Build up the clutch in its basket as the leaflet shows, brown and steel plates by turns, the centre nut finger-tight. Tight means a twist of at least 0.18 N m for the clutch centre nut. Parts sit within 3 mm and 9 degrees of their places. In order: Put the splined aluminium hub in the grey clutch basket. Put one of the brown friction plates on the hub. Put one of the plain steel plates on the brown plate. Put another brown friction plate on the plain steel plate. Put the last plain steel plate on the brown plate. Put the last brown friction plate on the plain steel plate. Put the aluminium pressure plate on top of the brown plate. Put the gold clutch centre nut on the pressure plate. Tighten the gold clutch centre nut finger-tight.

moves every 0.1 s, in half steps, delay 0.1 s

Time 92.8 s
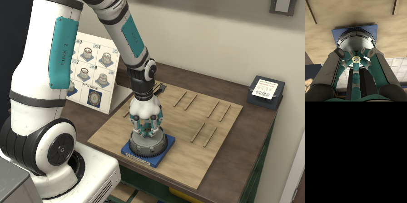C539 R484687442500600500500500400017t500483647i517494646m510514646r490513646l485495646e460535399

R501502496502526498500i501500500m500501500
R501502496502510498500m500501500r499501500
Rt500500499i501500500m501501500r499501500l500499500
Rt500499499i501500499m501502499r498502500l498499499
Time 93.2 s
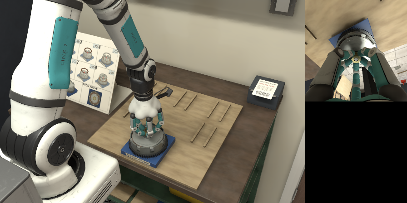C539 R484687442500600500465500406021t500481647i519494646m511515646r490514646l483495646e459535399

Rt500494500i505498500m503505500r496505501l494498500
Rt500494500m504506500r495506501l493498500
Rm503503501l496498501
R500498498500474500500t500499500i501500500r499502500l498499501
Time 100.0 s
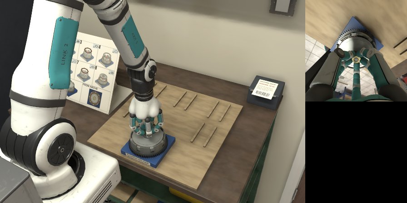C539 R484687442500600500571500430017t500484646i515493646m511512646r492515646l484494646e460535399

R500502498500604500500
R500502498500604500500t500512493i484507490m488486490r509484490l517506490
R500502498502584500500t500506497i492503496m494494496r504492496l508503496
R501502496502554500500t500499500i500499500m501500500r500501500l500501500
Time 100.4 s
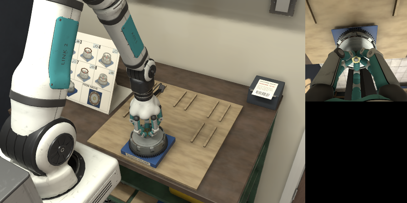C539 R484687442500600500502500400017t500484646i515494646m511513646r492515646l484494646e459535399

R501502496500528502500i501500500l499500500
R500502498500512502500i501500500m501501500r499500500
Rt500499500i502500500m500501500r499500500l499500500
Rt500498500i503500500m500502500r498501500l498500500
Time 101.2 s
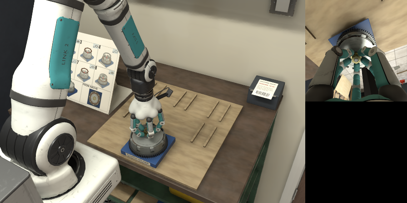C539 R484687442500600500467500406027t500478646i520492646m513516646r489519646l480493646e460536400

R501498496500474500500i500501500m500501500
R501498496500438500500m500500501
R500498498500412500500i499500500
R500498498502402500500
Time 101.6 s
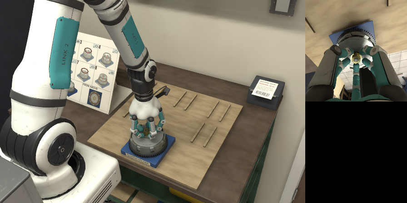C539 R484687442500600500480500402033t500475646i524492646m515520646r486520646l477492646e460536400

R500498498502398500500
R501498496500398500500
R500500498500396500500
R500500498500396500500
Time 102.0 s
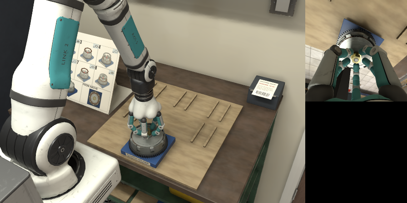C539 R484687442500600500559500420033t500476646i524492646m515520647r486520646l477492646e460535399

R500498498500398500500
R501498496500398500500
R501498496500396500500
R500498498500396500500
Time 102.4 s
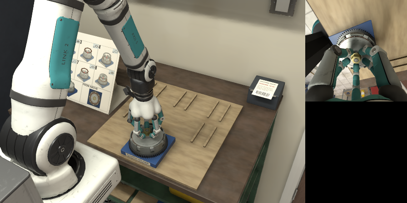C539 R484687442500600500599500485033t500476646i524492646m515520647r486520646l477492646e460536400

R500498498500398500500
R500500498500398502500
R500500498500398502500
R500498498500396500500
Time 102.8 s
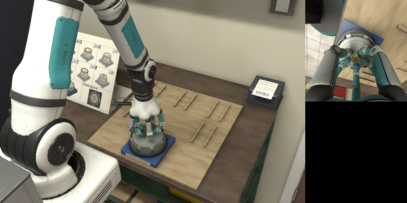C539 R484687442500600500581500559033t500476646i524492646m515520647r486520646l477492646e460536400

R501498496500396500500
R501498496500398500500
R500498498502398500500
R500498498502396500500
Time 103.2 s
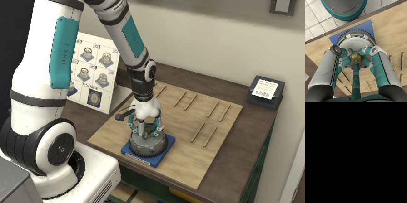C539 R484687442500600499516501599033t500476646i524492646m515520647r486520646l477492646e460536400

R501498496500396500500
R500498498500398500500
R500500498500398500500
R500500498500396500500
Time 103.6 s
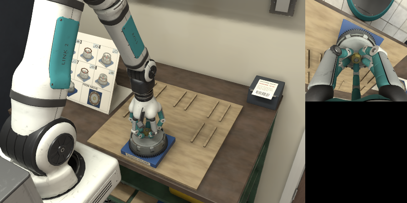C539 R484687442500600500442500582033t500476646i524492646m515520647r486520646l477492646e460536400

R500498498500396500500
R501498496500398500500
R501498496500398500500
R500498498502396500500
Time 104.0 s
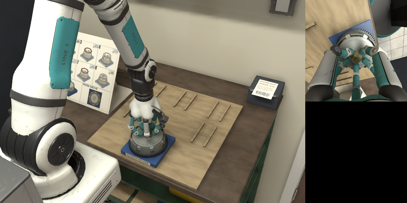C539 R484687442500600500404500527033t500476646i524492646m515520647r486520646l477492646e460536400

R500498498502396500500
R501498496500398500500
R500498498500420500500t500503500i497501500m497496499r502497500l503501500
R500498498500448500500t500504500i496501500m497496499l504501500
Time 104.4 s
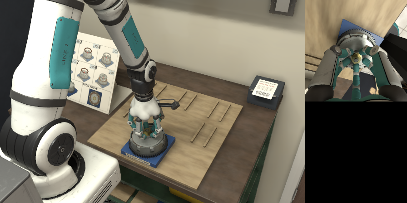C539 R485687442500600500418500443033t500476646i524492646m515520647r486520646l477492646e460536400

R501498496500474500500t500504500i496501500m497496500r502496500
Rt500504500i496502500m498497500r502496500l504502500
R500500498t500504500i496502500m498497500r502496500l504502500
Rt500502500i496502500m497496500r503496500l499500500
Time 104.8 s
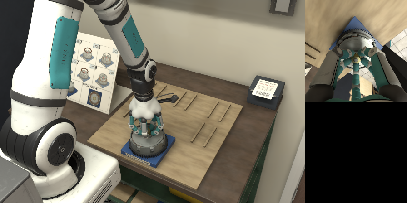C539 R485687442500600500434500425024t500480646i520493646m512516646r488516646l480493646e460535400

Ri497501498m498497498r502497498l503501498
R500500498502526500500t500505497i492502495m495493495r505493495l508503495
R500500498502562500500i493502496l508503497
R500500498500588500500r503495497l505501498
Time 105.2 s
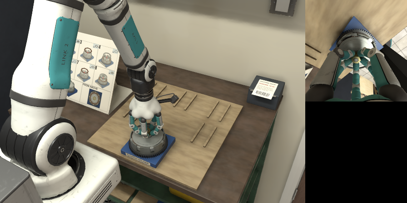C539 R484687442500600500432500426022t500481647i518494647m511515647r489515647l482494646e460535399

R500502498500600500500t500505498i492503496l506501498
R500502498500604500500t500506497i491504495m495493496r503494497l507501497
R500502498498604500500t500507496i489504494m494492495r504493496l508502496
R500502498498604500500t500508496i488505494m493491495r504492496l509502496
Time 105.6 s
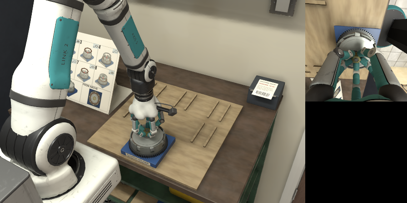C539 R484687442500600501400500493019t500482646i518494646m511514646r491514645l484495645e460535399

R501502496500604500500i487505493m493490494r505491495l510502495
R501502496500604500500t500509495i486505492m492489493r506490494l511502495
R500502498500604500500t500510494i485506491m493489493r507489493l512503494
R500502498498604500500t500511494i484506490m492488492r508488492l513503493
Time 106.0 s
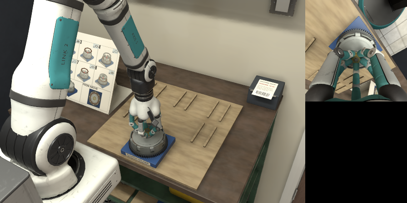C539 R484687442500600500424500565018t500482646i517494646m510514645r490514645l484495645e460535399

R501502496498604500500t500512493i483506489m492487491l514504492
R501502496500604500500i482506489m491486491r509487491l515504492
R501502496500604500500t500513492i481507488m490485490r509486490l516504491
R501502496500606500500
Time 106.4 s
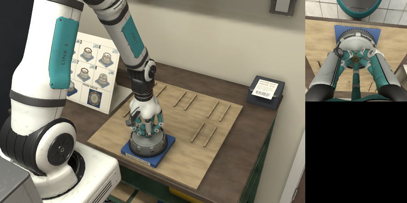C539 R485687442500600500491500600018t500482646i517495645m510513645r490513645l484494645e460535400

R500502498500606500500
R500502498500604502500
R500502498500604502500
R500502498500604502500
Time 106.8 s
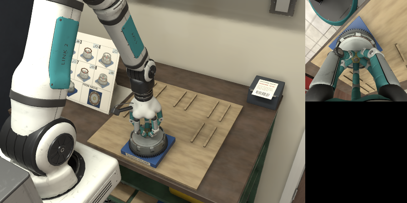C539 R485687442500600500564500577018t500483645i517495645m510513645r490513645l484494645e460536400

R500502498500604500500
R501502496500604500500i481505489m491484490
R501502496502604500500
R500502498502604500500
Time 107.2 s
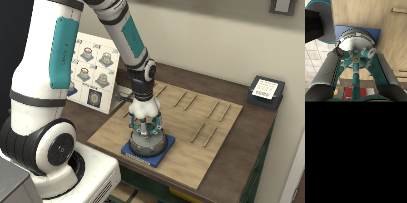C539 R485687442500600499600500509018t500483645i517495645m509513645r490513645l484494645e460536400

R500502498500604502500
R500502498500606502500
R500502498502606500500
R498502498502604498500
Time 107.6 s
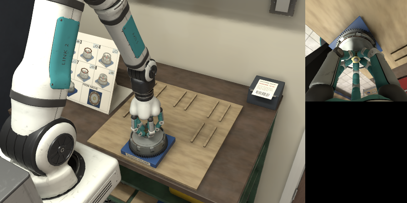C539 R485687442500600499583500445018t500482646i517495645m510513645r490513645l484494645e460536400

R500502498500604500500t500514492i481504489m492484490
R500502498500604500500
R500502498502604500500t500513493i482504490m492486491r508487491l515504492
R500502498502582500500t500506497i492502496m496493496r504494496l507502497
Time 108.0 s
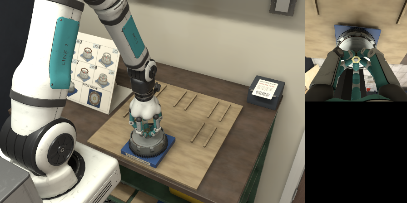C539 R484687442500600499520499402018t500482646i517495645m510513645r490513645l484494645e460536400

R500502498500554500500t500499500i500501500m499500500r499500500l500499500
R500502498500528498500i501500500m500501500l499500500
Rm501501500r499501500
Rt500500499i500500499l499499500
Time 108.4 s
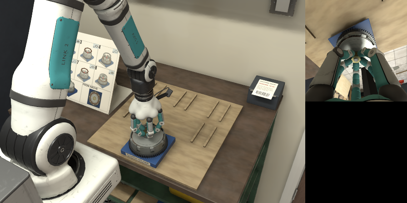C539 R484687442500600500467500406020t500481646i519494646m510514646r490514645l483494645e460536400

Rt500498500i501499500m501501500r499502500l498499500
Rt500497500i503499500m502502500r497503500l496498500
Rt500497500i503499500m502502500r497504501
R500500498500474500500t500499500i502500500m502502500l499499500
R500498498500438500500m501501500r500501500
